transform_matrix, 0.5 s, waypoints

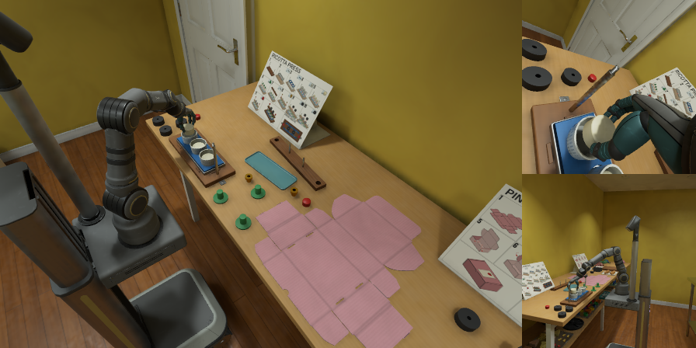R 408 325 991, -1 -1 -100, 87 50 -1, 43, tips 12 11 104, 20 66 105, 5 67 105. Base. Camera 42 -739 1780, 41 58 -71, 82 -58 0
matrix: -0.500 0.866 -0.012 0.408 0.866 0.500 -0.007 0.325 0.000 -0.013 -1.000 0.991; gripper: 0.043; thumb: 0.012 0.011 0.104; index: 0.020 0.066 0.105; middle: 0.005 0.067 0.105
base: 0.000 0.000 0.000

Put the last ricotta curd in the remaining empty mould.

matrix: -0.500 0.866 -0.013 0.408 0.866 0.500 -0.010 0.325 -0.002 -0.016 -1.000 0.978; gripper: 0.029; thumb: 0.013 0.015 0.104; index: 0.020 0.063 0.105; middle: 0.005 0.065 0.105
